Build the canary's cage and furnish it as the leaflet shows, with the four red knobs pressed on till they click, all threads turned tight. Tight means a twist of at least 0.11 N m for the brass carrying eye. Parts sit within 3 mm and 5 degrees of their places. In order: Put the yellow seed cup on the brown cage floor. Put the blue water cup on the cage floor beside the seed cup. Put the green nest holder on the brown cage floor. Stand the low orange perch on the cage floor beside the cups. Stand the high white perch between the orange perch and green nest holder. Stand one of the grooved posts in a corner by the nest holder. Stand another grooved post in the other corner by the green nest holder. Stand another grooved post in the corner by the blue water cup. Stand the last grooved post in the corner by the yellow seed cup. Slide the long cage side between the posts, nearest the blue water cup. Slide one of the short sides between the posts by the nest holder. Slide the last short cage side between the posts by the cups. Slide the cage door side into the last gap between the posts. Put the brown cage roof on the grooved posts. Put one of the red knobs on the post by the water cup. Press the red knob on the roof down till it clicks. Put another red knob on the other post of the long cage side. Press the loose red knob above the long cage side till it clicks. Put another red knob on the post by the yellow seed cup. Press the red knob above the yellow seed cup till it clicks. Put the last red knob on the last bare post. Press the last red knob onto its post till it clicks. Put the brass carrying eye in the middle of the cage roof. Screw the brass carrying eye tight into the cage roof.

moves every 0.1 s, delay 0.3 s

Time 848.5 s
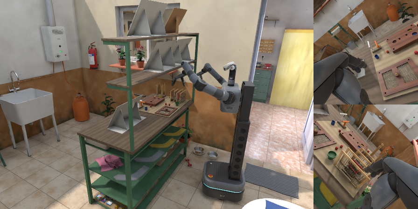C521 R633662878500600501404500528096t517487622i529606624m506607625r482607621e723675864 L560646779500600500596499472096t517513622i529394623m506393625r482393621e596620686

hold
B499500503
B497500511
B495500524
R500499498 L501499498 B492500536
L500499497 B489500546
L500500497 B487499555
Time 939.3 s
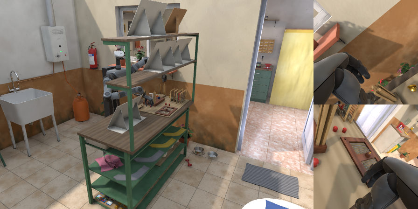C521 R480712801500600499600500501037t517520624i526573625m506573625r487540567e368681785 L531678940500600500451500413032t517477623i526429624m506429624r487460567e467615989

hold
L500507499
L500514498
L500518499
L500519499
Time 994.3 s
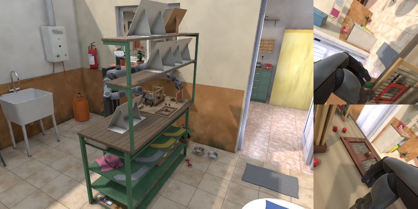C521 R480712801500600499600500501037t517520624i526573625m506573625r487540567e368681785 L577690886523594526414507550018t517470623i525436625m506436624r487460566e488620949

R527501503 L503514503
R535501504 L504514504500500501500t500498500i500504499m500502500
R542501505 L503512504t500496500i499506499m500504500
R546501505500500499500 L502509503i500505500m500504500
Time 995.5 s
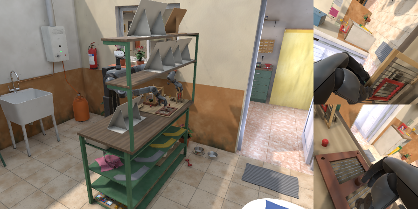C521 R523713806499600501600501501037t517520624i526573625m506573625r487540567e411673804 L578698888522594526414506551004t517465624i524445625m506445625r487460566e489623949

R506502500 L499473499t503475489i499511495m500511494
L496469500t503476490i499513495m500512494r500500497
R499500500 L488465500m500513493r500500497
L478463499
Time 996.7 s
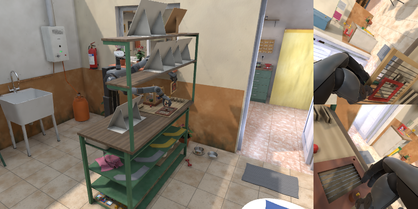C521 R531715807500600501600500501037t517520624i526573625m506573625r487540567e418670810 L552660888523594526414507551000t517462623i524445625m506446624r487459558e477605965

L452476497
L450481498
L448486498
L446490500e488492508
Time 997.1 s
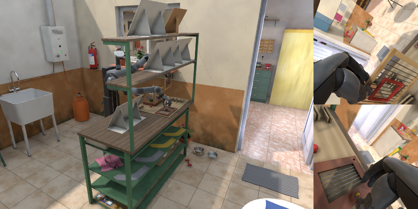C521 R531715807500600501600500501037t517520624i526573625m506573625r487540567e418670810 L534649886523594526414507551000t517462623i524445625m506446624r487458557e471601971

L446493501
L446496502
L447499503
L449501504
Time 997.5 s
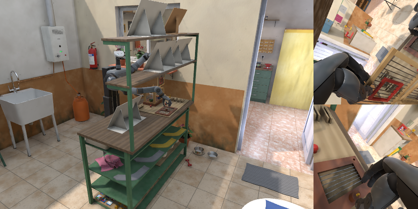C521 R531715807500600501600500501037t517520624i526573625m506573625r487540567e418670810 L512643886523594526414507551000t517462623i524445625m506446624r487458557e466598976

L456502503
L464503503e494493499
L474503502e494493499
L483503501
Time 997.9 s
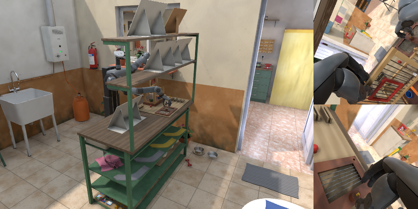C521 R531715807500600501600500501037t517520624i526573625m506573625r487540567e418670810 L489643888523594526414507551000t517462623i524445625m506446624r487458557e464597977

L492502501
hold
L500500500
hold
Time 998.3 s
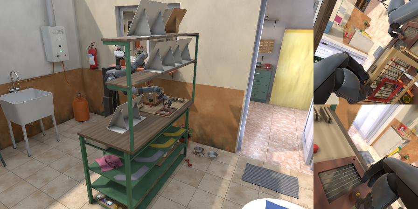C521 R531715807500600501600500501037t517520624i526573625m506573625r487540567e418670810 L479644889522594526414506551000t517462623i524445625m506446624r487458557e462595977

hold
hold
L500500499500502500500
L500500498500504500500
L499499499499504500500
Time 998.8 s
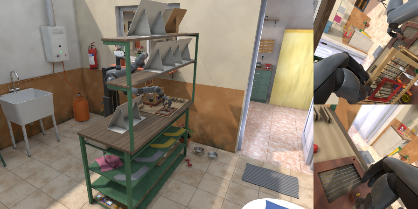C521 R531715807500600501600500501037t517520624i526573625m506573625r487540567e418670810 L479644889522594526414506551000t517462623i524445625m506446624r487458557e462595977

L499499500499503500500
hold
hold
L500500499
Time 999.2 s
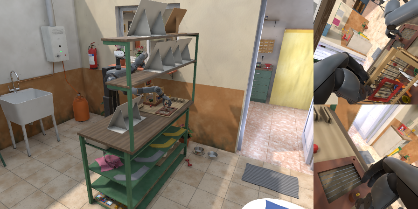C521 R531715807500600501600500501037t517520624i526573625m506573625r487540567e418670810 L479644888523594524417506555000t517462623i524445625m506446624r487458557e462596979

L500502499
L500504500
L500505501
L500505501
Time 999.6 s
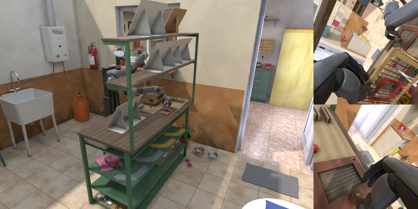C521 R531715807500600501600500501037t517520624i526573625m506573625r487540567e418670810 L479645888523594524417506556000t517462623i524445625m506446624r487458557e462596979

L499506500
L499506500
L500505500
L500505500
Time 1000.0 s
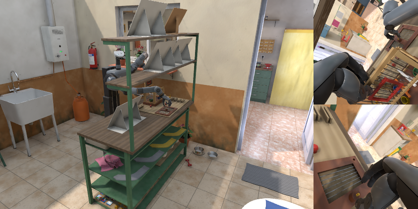C521 R531715807500600501600500501037t517520624i526573625m506573625r487540567e418670810 L479647888523594524417506556000t517462623i524445625m506446624r487458557e463597979

L500505500
L500505500
L499505500
L499505500
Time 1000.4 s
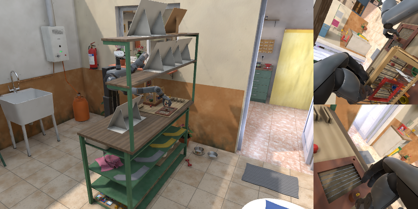C521 R531715807500600501600500501037t517520624i526573625m506573625r487540567e418670810 L479650888523594524417506556000t517462623i524445625m506446624r487458557e463597978

L500505500
L500505500
L500505500
L500504500
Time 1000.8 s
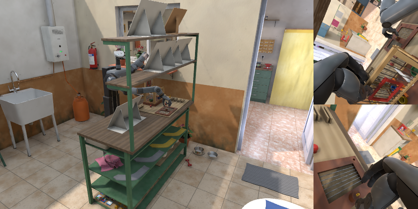C521 R531715807500600501600500501037t517520624i526573625m506573625r487540567e418670810 L479652888523594524417506556000t517462623i524445625m506446624r487458557e464597978

L499502500
L499501500
hold
hold
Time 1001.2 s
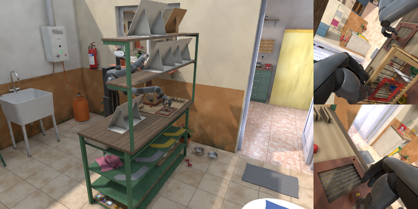C521 R531715807500600501600500501037t517520624i526573625m506573625r487540567e418670810 L479654888523594524417506556000t517462623i524445625m506446624r487458557e464597978

L500506500t504474489i499515493m500513493r500499499
L500515500t504472487i499516492m500514492
L500524500i499517492
R500501500 L500529500499500499500e504499494
R500507500500501500500 L500532500
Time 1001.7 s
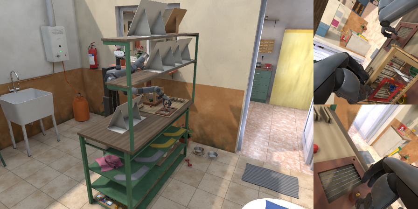C521 R531715807500600501600500501037t517520624i526573625m506573625r487540567e418670810 L479656888523594524417506556000t517462623i524446624m506446624r486457556e465598977

R499514500 L499533500
R499518499 L500534500
R500519499t500505500i500496500m500497500 L500534500
R500517500t500510500i499490500m500491500 L500532500e509499482
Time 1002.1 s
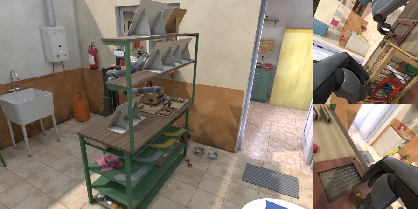C521 R531717807500600501600500500037t517520624i526573625m506573625r487540567e417671811 L479669888524594523417507555000t517462623i524446624m506446624r486457556e468597973

R500514500t500507500i499493500m500494500 L500527500500501500500
R499508500t501510498i500495499m500496499r500500499 L499520500
Rt502519494i499491497m500492497r500500497 L499514500t503478491i499512495m500511494
Rt503530488i499486494m500487494 Lt501492497i500504498m500504498
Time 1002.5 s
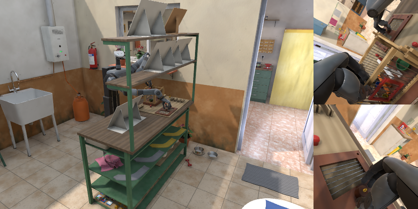C521 R531725807500600501600500500023t517527624i525566625m506567625r487540567e418674813 L479685888524594524417507556000t517462623i524446624m506446624r486457556e472598965

Rt503529488i499484494m500488495r500500497 Lt500501500i500499500m500499500
Rt504529488i499483494m500488495r500500497 Lt500501500i500499500m500499500
Rr500500497 L500498500t500502500i500499500m500498500
Rr500500497 L500492500t500502500i500498500m500498500
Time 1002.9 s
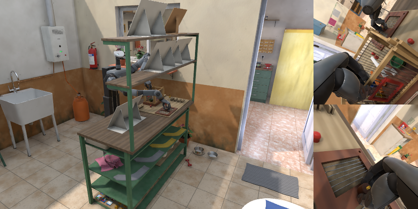C521 R531726807500600501600500500017t516531623i525565624m506564623r487540564e418674813 L479689888524594523418507556002t517464623i524444624m506445625r486457556e473598963

R500497500t504528489r500500497 L500484500t500505500i501494500m500493500r500501502
R500490500 L503477501499498501500t500506500i501494500m500493500r500501505
R500481502t504526490r500501498 L509474501499496501500t500503500r500501506
R500471507 L520473502498492502500r500501505
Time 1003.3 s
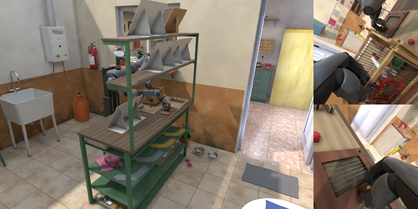C521 R531726807500600501600500500016t516532623i525565624m506564623r487540560e418674813 L479687888524594523418507556007t517466623i524443624m506443625r486457556e472598965

R500462512t504525490i499484495m500489495r500501498e499488491 L530474503496488503500t500502500i500497500m500497500r500501505
R499458518r500501499e500486492 L538478503495485504500t500506500i501493500m500493500r500501504e496505512
R498456525t504524491r500501499e502487495 L544483504495484504500m500494500r500501503e499503506
R497457528r500502499e503487498 L546489504494484503500e502504502
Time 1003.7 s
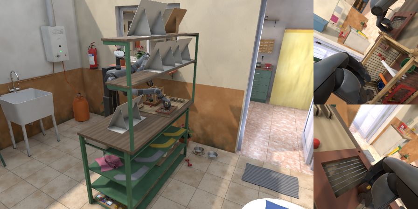C521 R531714809501600501600499500016t516532623i525565624m506564624r487541558e417671810 L487674889518596522411506546017t517470623i525437624m506436625r487459563e469600973

R497457531 L547493505494484503500r500500501e505504499
R494460532 L547496505494485502500e506503495
R492460533 L547498505494485501500
R488462533t503523492i499485496 L546499504493484501500
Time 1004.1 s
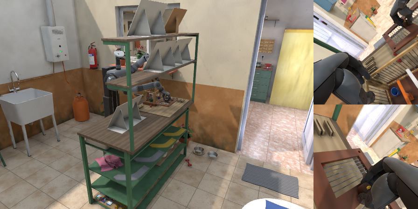C521 R530698819501600500600499500017t517532623i525565624m506564623r486543556e418665808 L504669890508598518403504525029t517476623i526431624m506431625r487460566e470602975

R485463534 L546499504493484501500
R481467534 L545499505493485501500
R477471535t504522492i499486495m500490496 L542500504494486500500
R473478537t504521492m500491496 L536500503495488499500
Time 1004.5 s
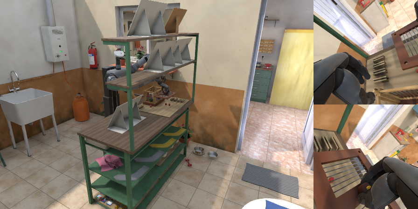C521 R526680834501600500600499500017t516531623i525565625m506564623r486543556e420661809 L525668891501600509400501501029t517476623i526430624m506431625r487460566e474603970

R471484540t504520493i499487496 L529499502496491499500
R470493541i499487496 L520499502497495499500
R470500542t503522492e502505505 L513500502
R471504541e502505506 L506500501e500498496
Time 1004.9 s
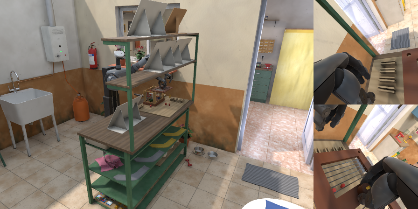C521 R514669852501600500600499500017t517531623i525565625m506564623r486543556e420661809 L545668893499600501402499479029t517476623i526430624m506431625r487460566e477605965

R472505538e503505507
R475506532
R479505525
R485505518
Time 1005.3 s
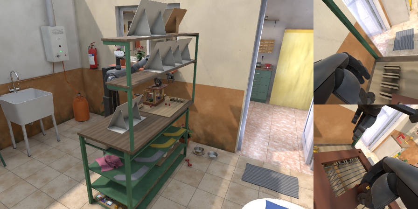C521 R504670868501600500600499500017t517531623i525565625m506564623r486543556e421663811 L548668893500600500402500478029t517476623i526430624m506431625r487460566e478605963

R490504512
R496502505
hold
hold
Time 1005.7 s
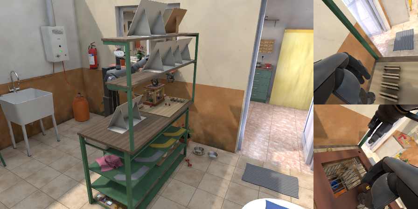C521 R495672879500600500600500500017t517531623i525565625m506564623r486543556e422665814 L548668893500600499402500478029t517476623i526430624m506431625r487460566e478605964

R499499500
L500499500
R498501500501500500500
R498503499501500499500
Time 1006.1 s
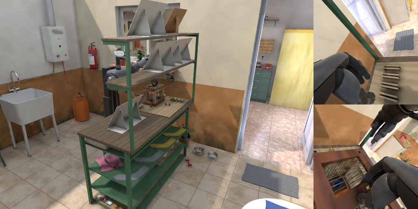C521 R495673879500600500600500500017t517531623i525565625m506564623r486543556e422666814 L548668893500600500402500478029t517476623i526430624m506431625r487460566e478605964

R498503498501500499500
R498504499
R499505500
R500505501
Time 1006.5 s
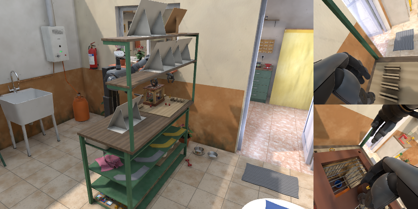C521 R494674879501600501600499500017t517531623i525565625m506564623r486543556e421667813 L548668893500600499402500478029t517476623i526430624m506431625r487460566e478605963

R500504501
R499504500
R499505500
R499505500
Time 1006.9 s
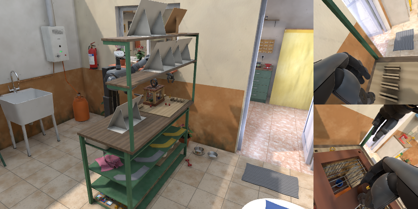C521 R494676879501600501600499500017t517531623i525565625m506564623r486543556e420668813 L548668893500600500402500478029t517476623i526430624m506431625r487460566e478605963

R500504500
R500504500
R500505500
R499504500
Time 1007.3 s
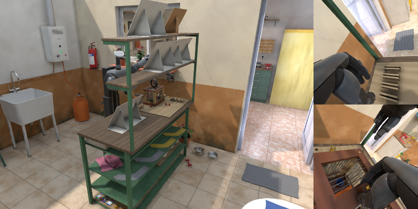C521 R494678879501600501600499500017t517531623i525565625m506564623r486543556e419670812 L548668893500600500402500478029t517476623i526430624m506431625r487460566e478605963

R499502500
hold
Rt503521492i499486495
hold
